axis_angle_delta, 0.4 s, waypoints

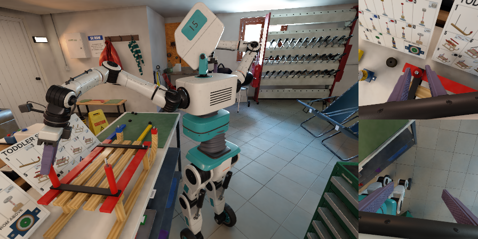R 320 -300 366, 0 0 -100, 0 -100 0, 128. L 31 774 246, 12 40 -91, 96 -27 0, 38. Base. Camera -613 659 602, 75 -53 -40, -59 -81 -4

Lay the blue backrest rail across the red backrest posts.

right position: 0.0 0.0 0.0
left position: 0.1 -2.2 6.8; rotation: 0.02 0.01 -1.00 1.5
base: 0.0 0.0 0.0
